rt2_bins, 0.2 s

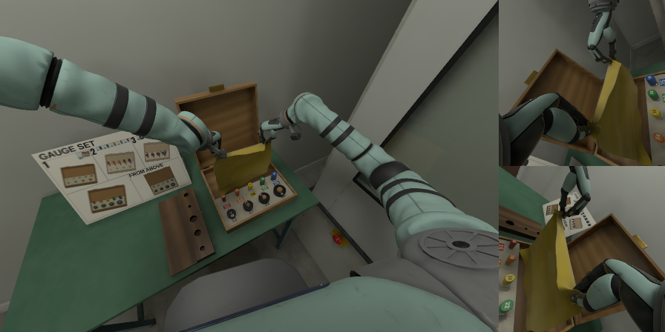R 532 -202 229, 8 6 -99, 60 80 10, 0, tips 12 33 104, 16 45 105, 4 44 104. L 486 -13 257, 8 1 -100, -90 43 -7, 0, tips 10 -36 103, 15 -48 107, 4 -42 105. Base. Head -14 49. Camera 77 -21 657, 63 -16 -76, -25 -97 0

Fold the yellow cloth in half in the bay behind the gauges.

0 141 132 118 129 124 124 255 128 128 128 128 128 128 128 128 128 141 131 117 128 124 129 255 128 128 128 128 128 128 128 128 128 128 128 128 128 128
